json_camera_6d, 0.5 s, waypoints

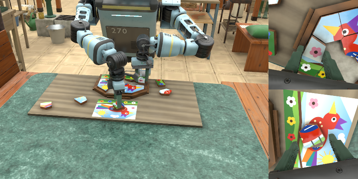R -79 55 1229, -1 86 50, 25 49 -84, 66. L 40 -57 1409, -3 86 51, -99 5 -14, 42. Base. Camera 716, 2 -87 -50
{"right": {"position": [-0.079, 0.055, 1.229], "rotation": [0.969, -0.112, 0.221, 0.247, 0.490, -0.836], "gripper": 0.066}, "left": {"position": [0.040, -0.057, 1.409], "rotation": [0.148, 0.506, -0.850, -0.989, 0.054, -0.140], "gripper": 0.042}, "base": [0.000, 0.000, 0.000]}

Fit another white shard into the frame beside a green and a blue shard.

{"right": {"position": [-0.079, 0.070, 1.238], "rotation": [0.972, -0.107, 0.211, 0.236, 0.491, -0.839], "gripper": 0.066}, "left": {"position": [0.040, -0.044, 1.417], "rotation": [0.155, 0.505, -0.849, -0.988, 0.057, -0.147], "gripper": 0.032}, "base": [0.000, 0.000, 0.000]}
